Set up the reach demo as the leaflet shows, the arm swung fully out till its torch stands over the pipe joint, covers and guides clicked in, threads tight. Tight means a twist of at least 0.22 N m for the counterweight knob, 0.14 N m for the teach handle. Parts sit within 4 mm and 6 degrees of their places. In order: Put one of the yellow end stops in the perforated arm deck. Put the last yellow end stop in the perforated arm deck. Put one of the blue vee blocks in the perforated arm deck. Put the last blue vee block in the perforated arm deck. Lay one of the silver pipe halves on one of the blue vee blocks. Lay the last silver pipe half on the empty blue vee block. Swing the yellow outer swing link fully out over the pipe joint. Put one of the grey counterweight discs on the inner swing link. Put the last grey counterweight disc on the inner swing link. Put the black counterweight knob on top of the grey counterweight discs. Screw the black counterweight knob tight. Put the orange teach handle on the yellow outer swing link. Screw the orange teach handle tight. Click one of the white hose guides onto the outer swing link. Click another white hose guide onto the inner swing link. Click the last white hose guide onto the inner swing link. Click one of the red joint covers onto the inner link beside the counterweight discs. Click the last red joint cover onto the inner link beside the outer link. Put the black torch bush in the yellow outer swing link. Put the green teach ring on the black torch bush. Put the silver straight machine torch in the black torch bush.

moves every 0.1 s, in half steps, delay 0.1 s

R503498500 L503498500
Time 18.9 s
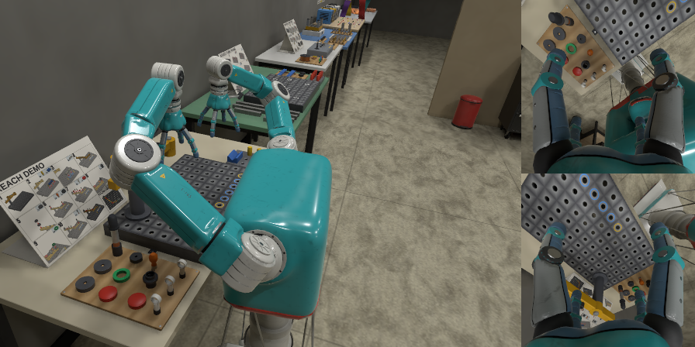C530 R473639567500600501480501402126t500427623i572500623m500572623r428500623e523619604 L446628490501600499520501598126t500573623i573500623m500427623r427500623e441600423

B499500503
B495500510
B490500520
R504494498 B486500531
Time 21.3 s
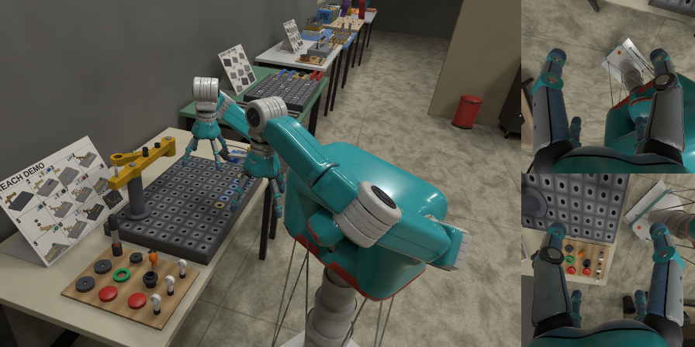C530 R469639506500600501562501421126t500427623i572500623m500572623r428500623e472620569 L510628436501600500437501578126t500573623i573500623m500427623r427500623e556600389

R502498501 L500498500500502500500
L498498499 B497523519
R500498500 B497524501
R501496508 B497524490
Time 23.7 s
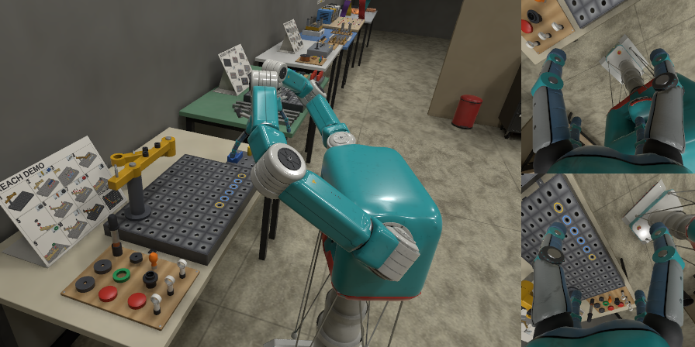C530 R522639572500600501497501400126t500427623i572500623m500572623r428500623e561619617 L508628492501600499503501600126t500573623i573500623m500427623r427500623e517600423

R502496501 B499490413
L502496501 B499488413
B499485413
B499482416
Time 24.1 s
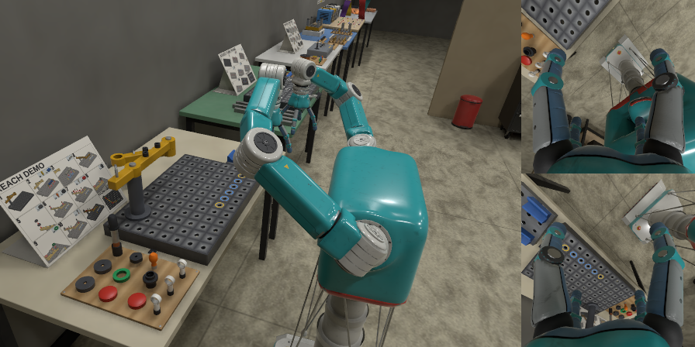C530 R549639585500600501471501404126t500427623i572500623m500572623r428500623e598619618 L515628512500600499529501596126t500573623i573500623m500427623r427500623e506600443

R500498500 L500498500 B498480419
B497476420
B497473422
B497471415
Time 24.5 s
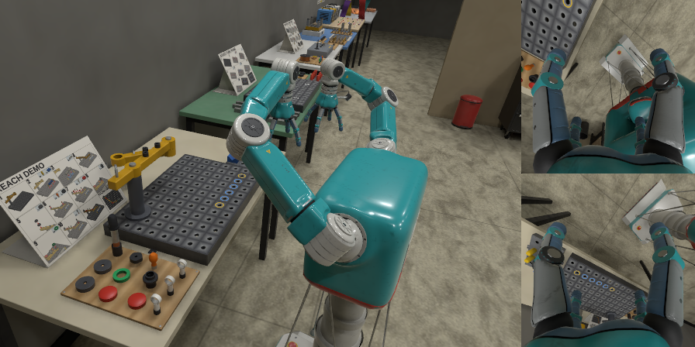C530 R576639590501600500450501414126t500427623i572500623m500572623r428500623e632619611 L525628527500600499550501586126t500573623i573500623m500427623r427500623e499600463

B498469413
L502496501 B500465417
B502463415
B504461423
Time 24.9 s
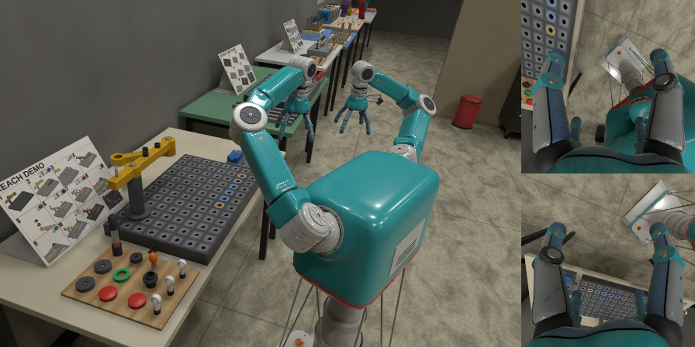C530 R606639588501600500428501430126t500427623i572500623m500572623r428500623e664619595 L541628541500600499571501570126t500573623i573500623m500427623r427500623e499600484

B505458444
L494498498 B504456451
R499496502 B503454452
B502453452
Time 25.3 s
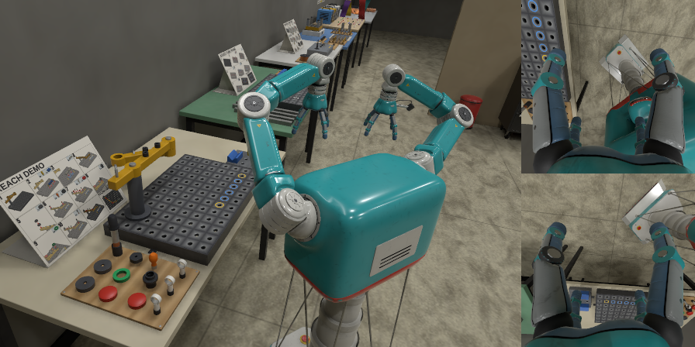C530 R629639583501600500415501447126t500427623i572500623m500572623r428500623e689619573 L555628550500600499585501553126t500573623i573500623m500427623r427500623e503600506

B502451451
B502449454
B502447460
B502445471
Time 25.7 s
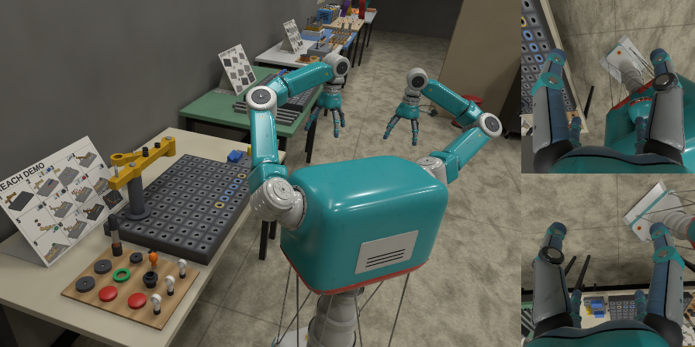C530 R647639574501600500407501464126t500427623i572500623m500572623r428500623e704619554 L568628556499600499593501536126t500573623i573500623m500427623r427500623e508600522

B501444474
B501442479
B500441481
B500440485
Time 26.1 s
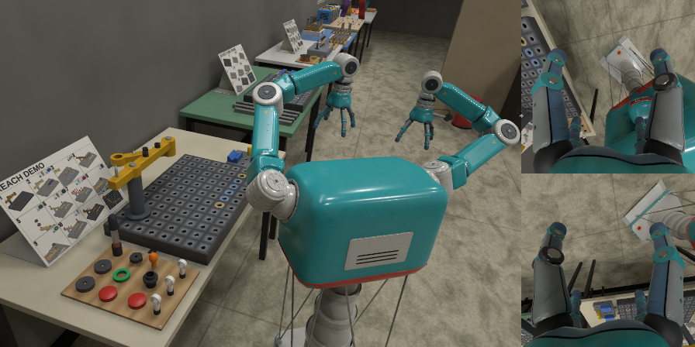C530 R657639568501600500403501476126t500427623i572500623m500572623r428500623e712619540 L577628559500600499597501524126t500573623i573500623m500427623r427500623e514600533

B499439488
B499438489
B498438490
B498437493
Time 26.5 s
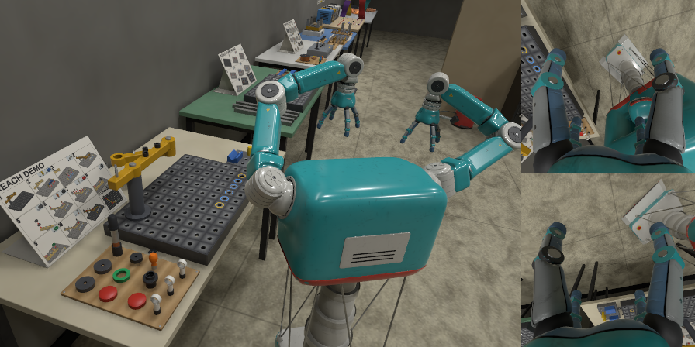C530 R661639565501600500402501480126t500427623i572500623m500572623r428500623e715619534 L580628560499600499598501520126t500573623i573500623m500427623r427500623e516600537

hold
B501437501
R500498497 B505437511
B511437536
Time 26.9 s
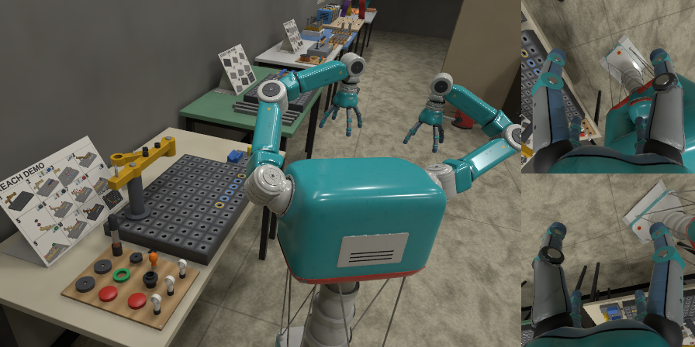C530 R663638563501600500402501483126t500427623i572500623m500572623r428500623e716619531 L582628561499600499598501517126t500573623i573500623m500427623r427500623e518600540

R497498505 L495498504 B515437554
B519438570
R497496500 B523441581
L500498500 B526443589
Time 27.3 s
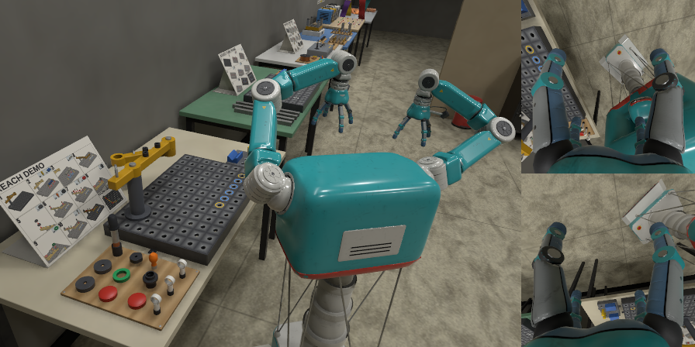C530 R654639578501600500403501474126t500427623i572500623m500572623r428500623e711620546 L573628568499600499597501526126t500573623i573500623m500427623r427500623e513600542

B529446597
L498498499500498500500 B532449603
R499498502 B534452605
R497498500500498500500 B536455609
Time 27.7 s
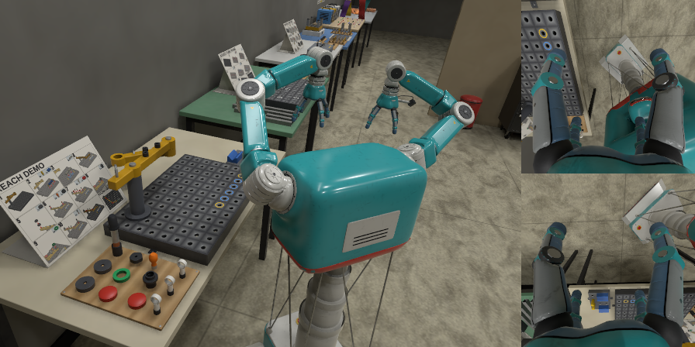C530 R630639602501600500410501456126t500427623i572500623m500572623r428500623e694620581 L553628576500600499589501545126t500573623i573500623m500427623r427500623e500600539

L498496499 B537459610
B537462610
B537466607
B537469604
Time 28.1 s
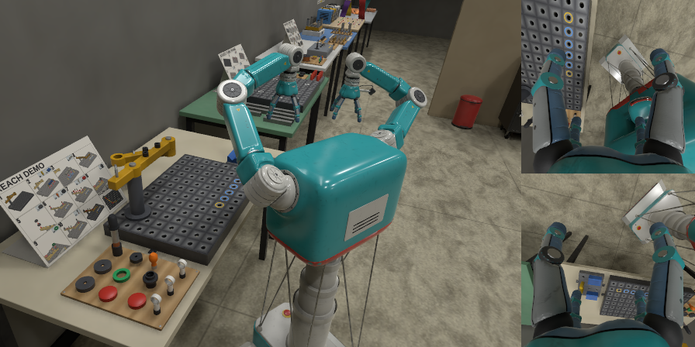C530 R597639624501600500424501435126t500427623i572500623m500572623r428500623e664620618 L528628581500600499576501565126t500573623i573500623m500427623r427500623e485600532

B535472599
B533475594
B530478586
B527480577
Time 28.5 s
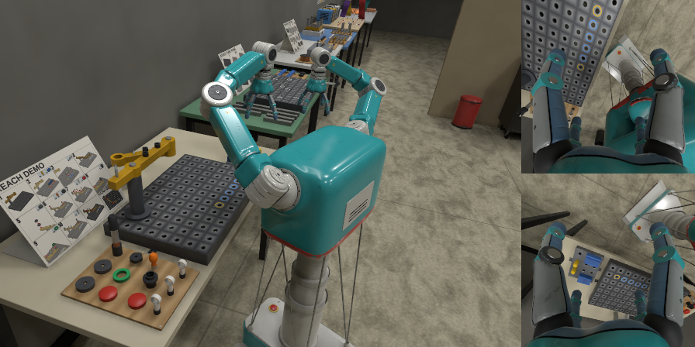C530 R565639637501600500438501421126t500427623i572500623m500572623r428500623e631620645 L507628581500600499562501579126t500573623i573500623m500427623r427500623e474600524

B524482568
B519484558
R504496498 B514485548
B509486530
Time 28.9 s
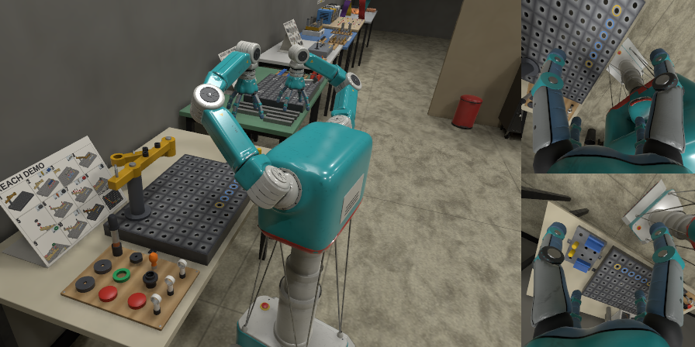C530 R545639641501600500449501414126t500427623i572500623m500572623r428500623e607620659 L494628578500600499551501586126t500573623i573500623m500427623r427500623e468600517

R507496497500502500500 L506496499500502500500
hold
hold
hold
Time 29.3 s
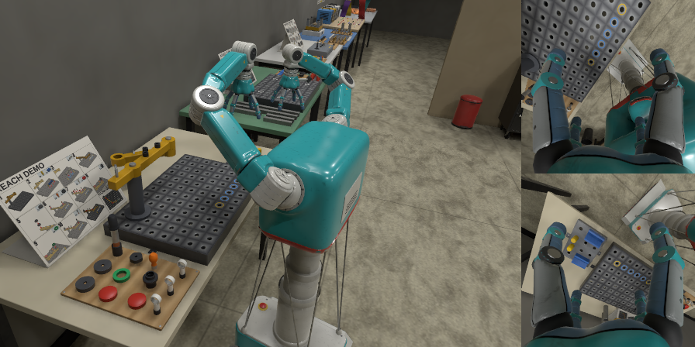C530 R541639641501600500451501413126t500427623i572500623m500572623r428500623e600620662 L492628576500600499548501587126t500573623i573500623m500427623r427500623e468600514

hold
hold
hold
hold
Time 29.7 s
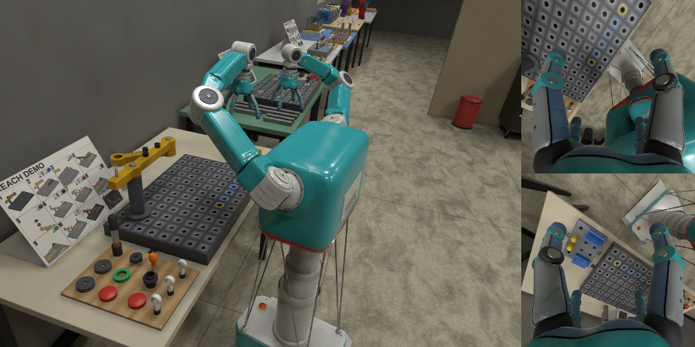C530 R540639641501600500452501412126t500427623i572500623m500572623r428500623e599620662 L491628576501600499548501588126t500573623i573500623m500427623r427500623e467600514

hold
R507502515500494500500t500502500i498500500m500498500r502500500 L487496491500496500500e493492485 B500500500
R514510532500486500500t500511500i489500500m500489500r511500500e538490488 L468494480500488500500e487482466
R518526544502476501500t500512500i488500500m500488500r512500500e552490482 L454498465502478501500e478474448
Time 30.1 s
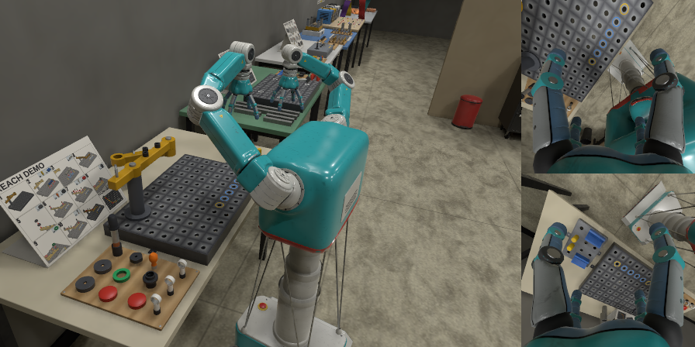C530 R541640643501600500455501411126t500429623i571500623m500571623r429500623e600620662 L489628575501600499546501589126t500573623i573500623m500427623r427500623e467600512

R511544557502468501500t500510499i489500499m500489499r511500499 L440506453500472500500e472472432
R503564566500464500500t500507499i490500499m500490499r510500499 L430514443500468500500e468480421
R497574567500464500500t500506500i489500500m500489500r511500500 L428518432500464500500e461496416
R489580561500466500500t500505500i488500500m500488500r512500500 L432520423500462500500e458508414
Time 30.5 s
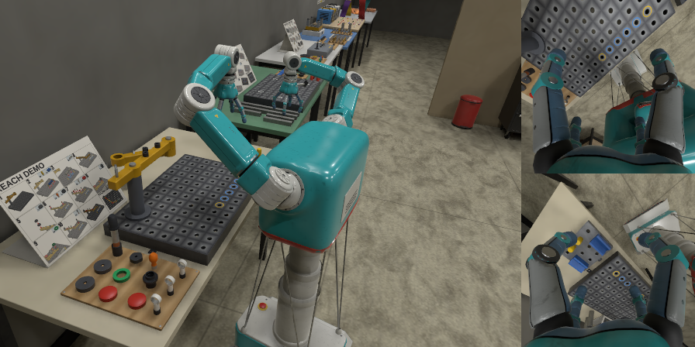C530 R542651656501600500477500403100t500443623i556500623m500556623r444500623e610619659 L476630565500600499526501597126t500573623i573500623m500427623r427500623e461595499

R476584554502466501500t500506500i488500500m500488500r512500500 L434522419500464500500e462512412
R467588547500464503500t500507500i488500500m500488500r512500500 L438526417500464500500
R461588541500464503500t500508500i488500500m500488500r512500500 L443526414500464500500
R455586532502464501500t500509500i488500500m500488500r512500500 L449526410500464500500
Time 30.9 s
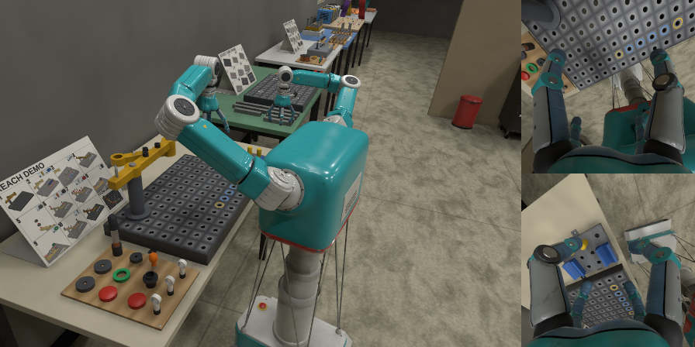C530 R537670668500600500503500400078t500450623i542500623m500542623r458500623e608623661 L462636547501600500498500600126t500573623i573500623m500427623r427500623e453597480

R450584526500466500500t500509500i488500500m500488500r512500500 L452526408499464502500
R446580518500466500500t500512500i493500500m500493500r507500500 L457526408499464502500
R443574511502466501500t500512500i495500500m500495500r505500500 L461528406500464500500
R447560502502464501500t500512500i496500500m500496500r504500500 L465528404500462500500e512516403
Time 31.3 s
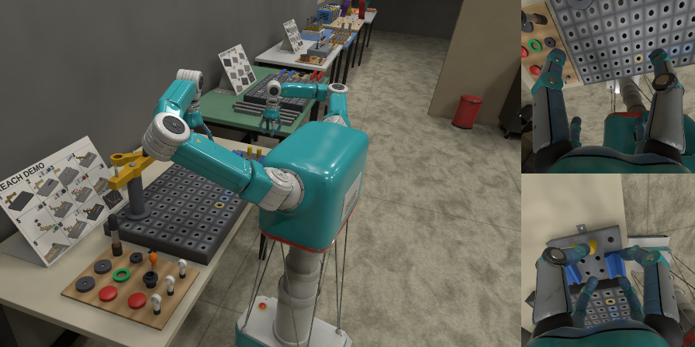C530 R525689673501600499529499404054t500463623i530500623m500530623r470500623e598634666 L452643528500600500472500596126t500573623i573500623m500427623r427500623e450601459

R456548496500466503500t500503499i493500498m500493498r507500498 L469526402500462500500e521516405
R468536497500474503500t500511496i479500492m500479492r521500492 L473526403500464500500e526520408
R479526495502482501500t500503499i496500499m500496499r504500499 L475528399500464500500
R488512496502490501500t500511497i489500496m500489496r511500496 L478526399500464500500
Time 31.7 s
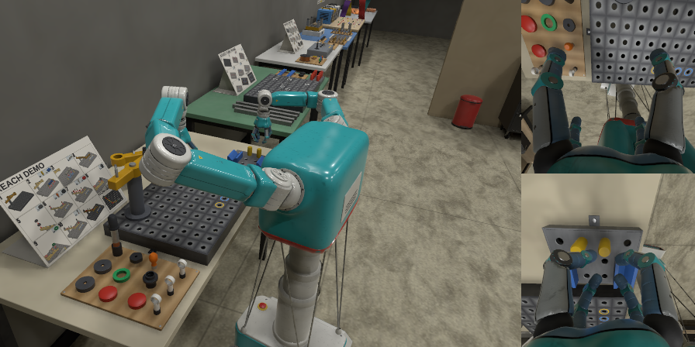C530 R517699673500600500549500413030t500474621i518500620m500518620r482500620e588643667 L445649507500600500446500584126t500573623i573500623m500427623r427500623e454606438

Rt500498502i510500504m500510504r490500504 L482524397498464499500
L486524402498464499500
L488522406500464500500
R498496499500500500500t500498501i505500501m500505501r495500501 L492518418500466500500
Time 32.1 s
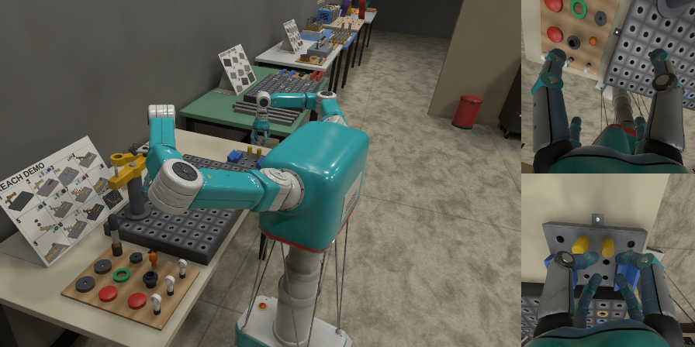C530 R516700673500600500552500414036t500474622i523500622m500523622r477500622e587644667 L441656485501600500426500567126t500573623i573500623m500427623r427500623e463611419

L492514431499468502500
L492510448499476502500
L492506463500484500500
L495502479
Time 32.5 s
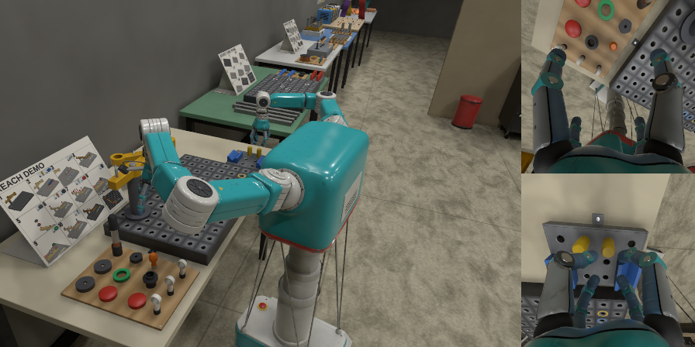C530 R515700673500600500552500414040t500473623i526500623m500526623r474500623e587644667 L439659472500600500413500550126t500573623i573500623m500427623r427500623e472615409

hold
hold
hold
hold
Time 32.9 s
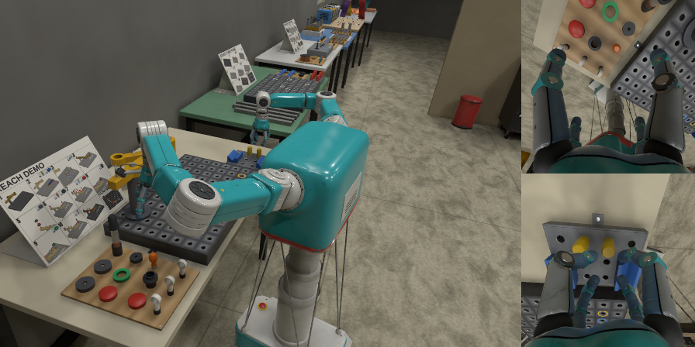C530 R515700673500600500552500414040t500473623i527500623m500527623r473500623e587644667 L438659470500600500412500548126t500573623i573500623m500427623r427500623e474616408

hold
R503492500 L503494500
hold
L503494500
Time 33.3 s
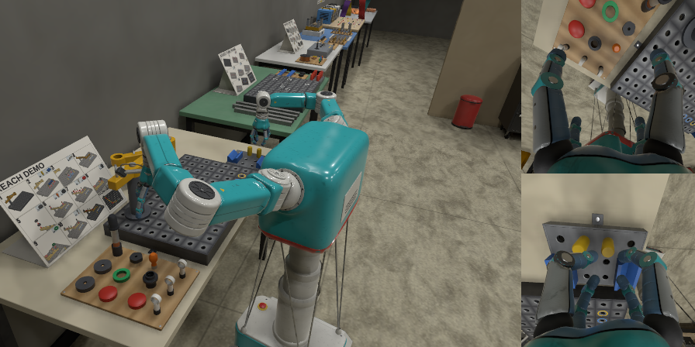C530 R516700673500600500552500414040t500473623i527500623m500527623r473500623e587644667 L439659470500600500413500549126t500573623i573500623m500427623r427500623e474616408

R501496498
L500496500
R501498498
R502514501
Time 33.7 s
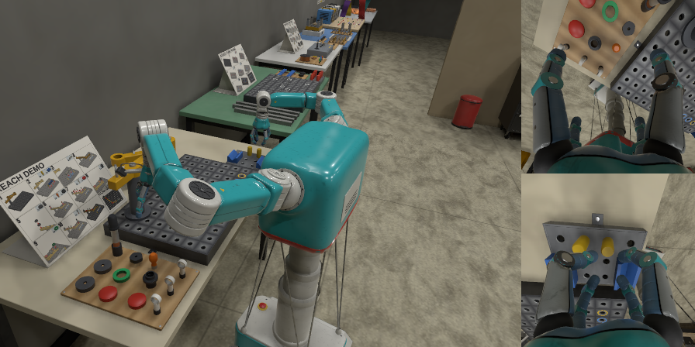C530 R516700673500600500552500414040t500473623i527500623m500527623r473500623e587644667 L439659471500600500413500549126t500573623i573500623m500427623r427500623e474616408

R502534504
R502550504
R502556504
R502546501
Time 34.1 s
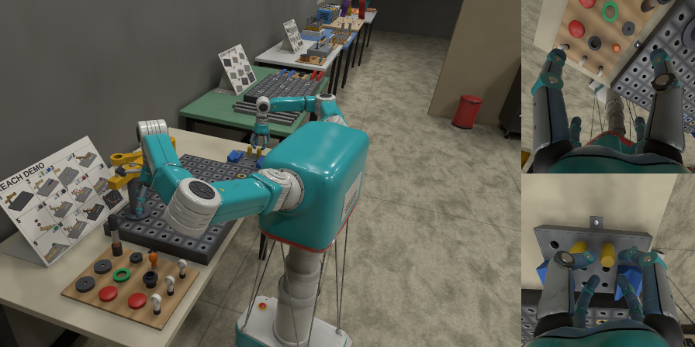C530 R516708674500600500552500414040t500473623i527500623m500527623r473500623e587647667 L438659471500600500413500549126t500573623i573500623m500427623r427500623e474616408

R501532498
R501514498
hold
hold
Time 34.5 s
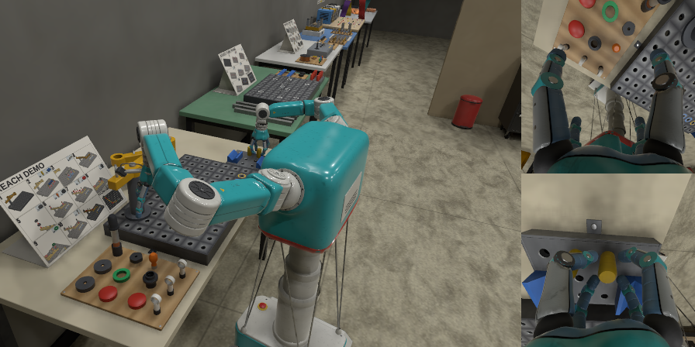C530 R516715674500600500552500414040t500473623i527500623m500527623r473500623e586650667 L438659471500600500413500549126t500573623i573500623m500427623r427500623e474616408

R502496501t500503500i497500500m500497500r503500500
R500494503t500505500i495500500m500495500r505500500
R500494503
Rt500505500i495500500m500495500r505500500
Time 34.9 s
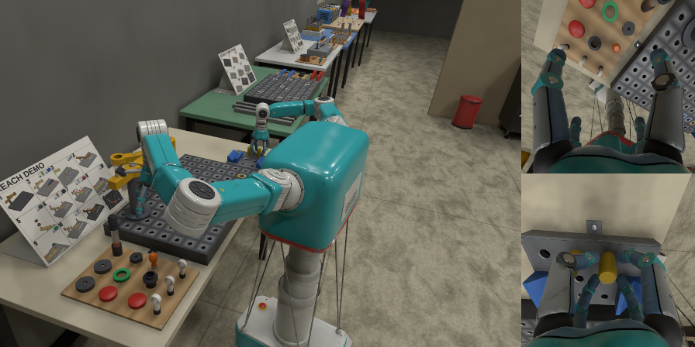C530 R516714674500600500552500414034t500477623i524500623m500524623r476500623e586650667 L438659471500600500413500549126t500573623i573500623m500427623r427500623e474616408

Rt500505500i495500500m500495500r505500500
Rt500505500i495500500m500495500r505500500
Rt500505500i495500500m500495500r505500500
Rt500505500i495500500m500495500r505500500
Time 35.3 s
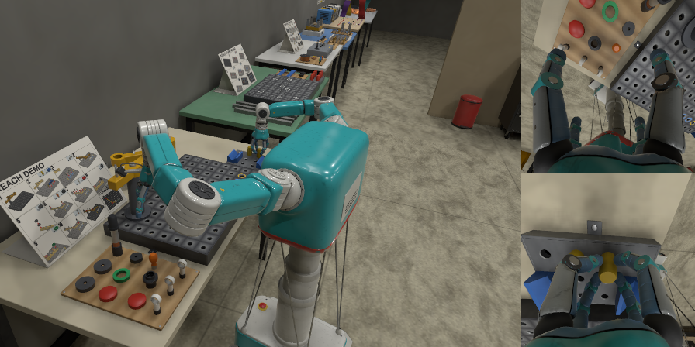C530 R516714674500600500552500414023t500482623i518500623m500518623r481500623e586650667 L438659471500600500413500549126t500573623i573500623m500427623r427500623e474616408

Rt500499500i495500500m500499500r501500500
Rt500504498i494500497m500494497r506500497
Rt500511494i485500492m500484492r516500492
Rt500513493i483500490m500482490r518500490
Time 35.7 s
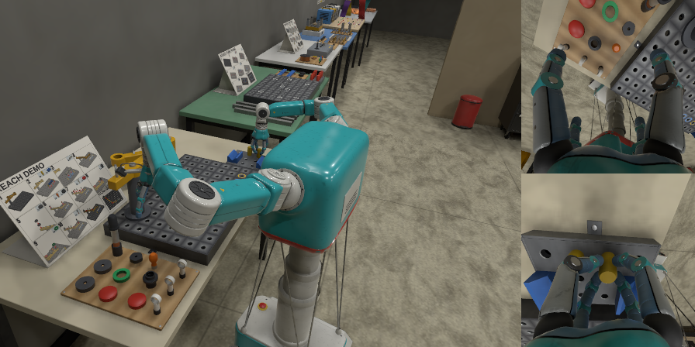C530 R516714674500600500552500414020t500483623i516500623m500517623r483500623e586650667 L439659471500600500413500549126t500573623i573500623m500427623r427500623e474616408

Rm500483491
hold
R501494498
R501486498
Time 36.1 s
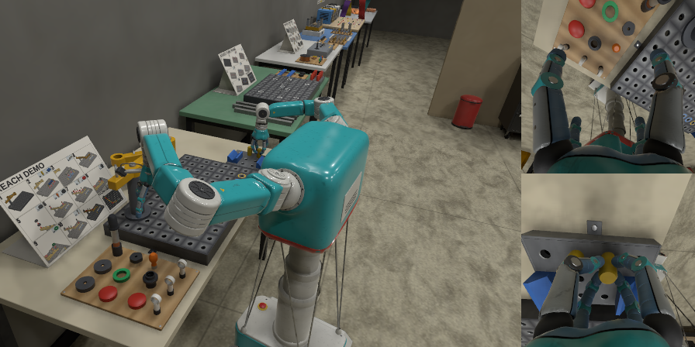C530 R516715674500600500552500414018t500484623i515500623m500516623r484500623e586650667 L438659471500600500413500549126t500573623i573500623m500427623r427500623e474616408

R500476500
R502464501
R502456501
R500458500t500513493i482500489m500481489r519500489
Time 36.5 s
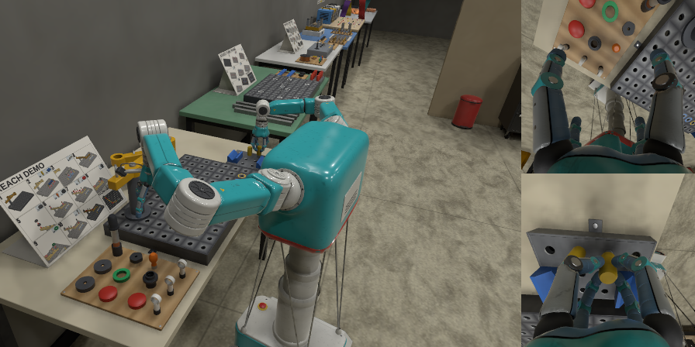C530 R516710674500600500552500414018t500484623i515500623m500516623r484500623e586648667 L438659471500600500413500549126t500573623i573500623m500427623r427500623e474616408

R500464497t500515493i479500488m500479488r521500488
R501478498t500516491i478500486m500477486r523500486
hold
hold
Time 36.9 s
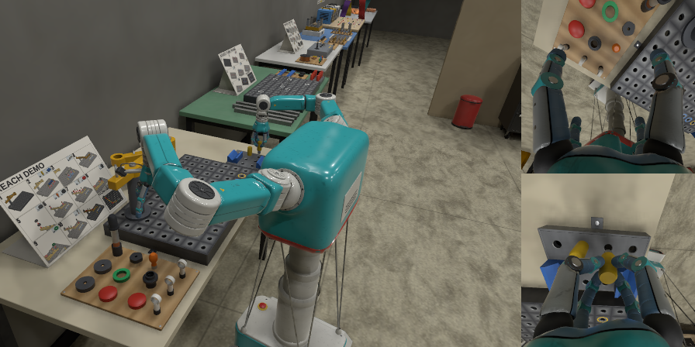C530 R516704674500600500552500414018t500484623i515500623m500516623r484500623e587646667 L438659471500600500413500549126t500573623i573500623m500427623r427500623e474616408

R499478492
R495462479
R488456458
R480460435
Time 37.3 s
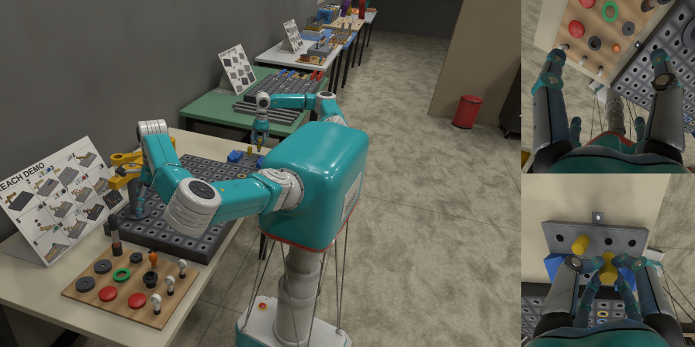C530 R515700671500600500552500414018t500485623i515500622m500516623r484500623e587645667 L438659471500600500413500549126t500573623i573500623m500427623r427500623e474616408

R473466417
R469472405
R468478396
R468484396
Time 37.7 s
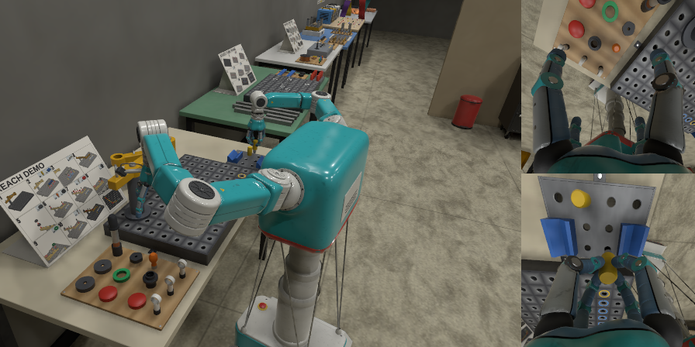C530 R509694653500600500552500414018t500485623i515500622m500516623r484500623e580644667 L438659471500600500413500549126t500573623i573500623m500427623r427500623e474616408

R468488396
R468490396
R469492395497500500500
R469496395
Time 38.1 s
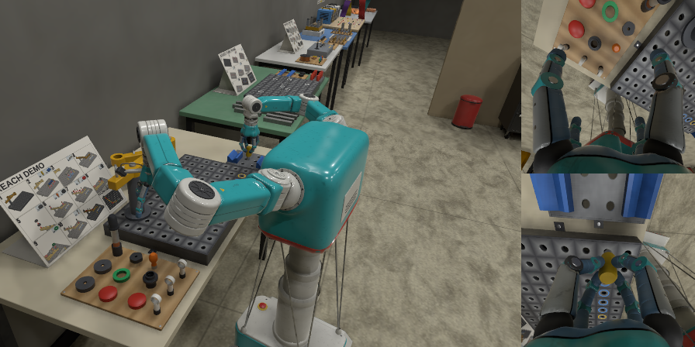C530 R501693631500600500552500414018t500485623i515500622m500516623r484500623e566647665 L438659471500600500413500549126t500573623i573500623m500427623r427500623e474616408

R468498396
R468498396
R468500396
R469500395
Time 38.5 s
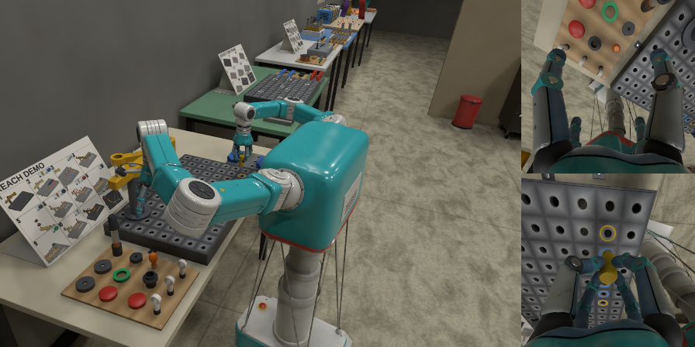C530 R494694609500600500552500414018t500485623i515500622m500516623r484500623e548651658 L438659471500600500413500549126t500573623i573500623m500427623r427500623e474616408

R469502395
R468502396
R469504398
R469504398
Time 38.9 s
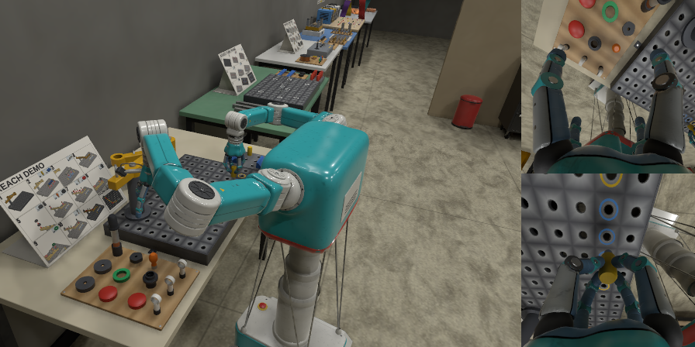C530 R486695587500600500552500414018t500485623i515500622m500516623r484500623e530653645 L438659471500600500413500549126t500573623i573500623m500427623r427500623e474616408

R473506400
R474506406
R476506419
R481506433497498500500
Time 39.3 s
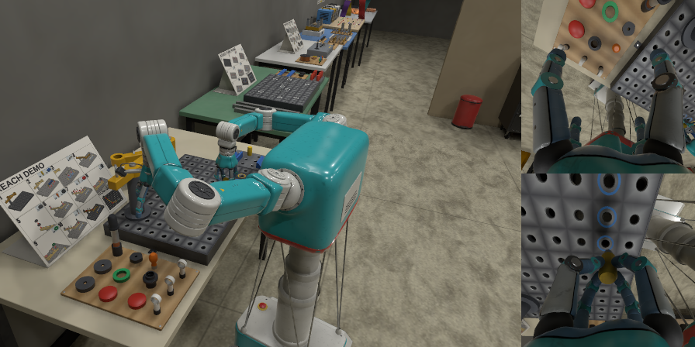C530 R480697566500600500552500414018t500485623i515500622m500516623r484500623e517654629 L438659471500600500413500549126t500573623i573500623m500427623r427500623e474616408

R487508449
R490506466
R495502482
hold
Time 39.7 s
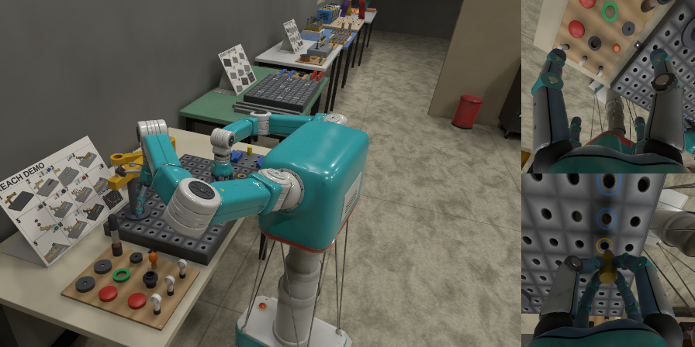C530 R476700556500600499552499415018t500485623i515500622m500516623r484500623e512654619 L438659471500600500413500549126t500573623i573500623m500427623r427500623e474616408

hold
hold
R497510505503500502500
R492524511
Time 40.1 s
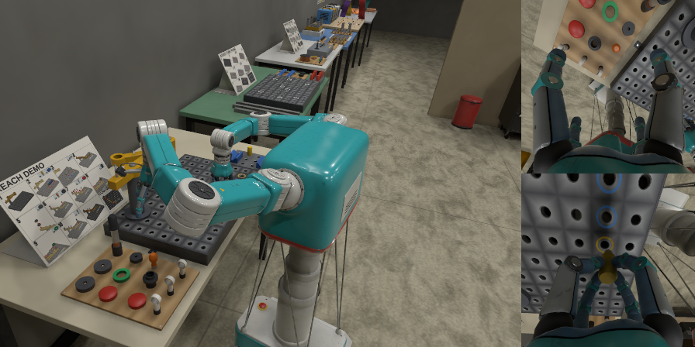C530 R476700556499600499552499415018t500485623i515500622m500516623r484500623e512655618 L438659471500600500413500549126t500573623i573500623m500427623r427500623e474616408

R496528509503500500500
R499522504
R501512498
hold
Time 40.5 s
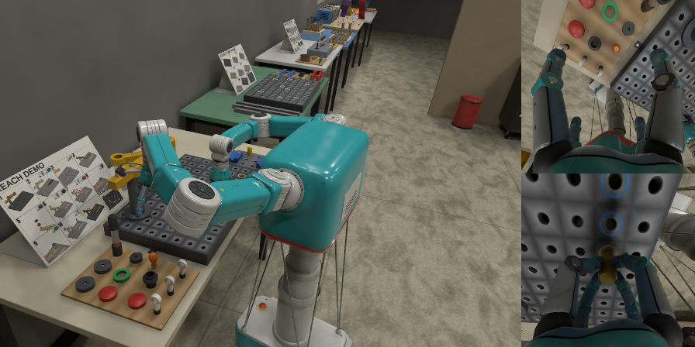C530 R475706558499600501552501415018t500485623i515500622m500516622r484500623e513657618 L438659471500600500413500549126t500573623i573500623m500427623r427500623e474616408

hold
hold
R503504500m499477486
R502514501m499477486
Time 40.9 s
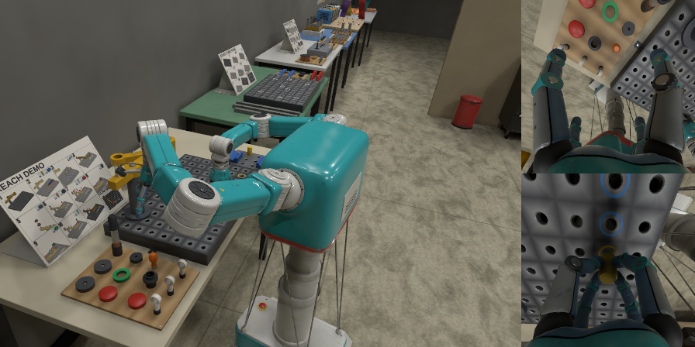C530 R475707558499600501552501415018t500485623i515500622m500516622r484500623e513657618 L438659471500600500413500549126t500573623i573500623m500427623r427500623e474616408

R500516500m499477486
R500512500m499477486
Rm499477486
Rm499477486
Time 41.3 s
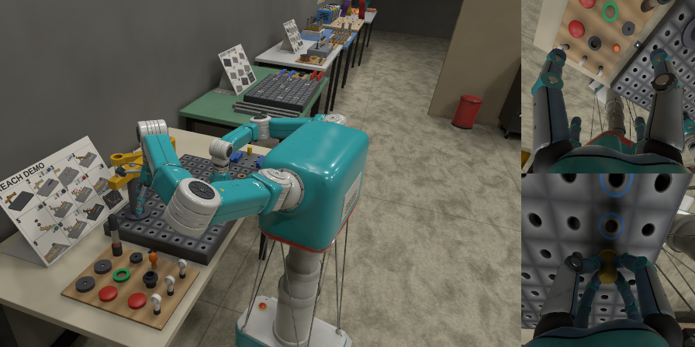C530 R475710558499600501552501415018t500485622i515500622m500516622r484500622e513659618 L438659471500600500413500549126t500573623i573500623m500427623r427500623e474616408

Rm499477486
Rm499477486r523499486
Rt500512494i483500491m499482491r518500491
Rt500504498i494500497m500494497r506500497
R502496501t500499500i501500500m500501500r499500500
Rt500498500i502500500m500502500r498500500
R502496501t500497500i503500500m500503500r497500500
Rt500496500i504500500m500503500r497500500
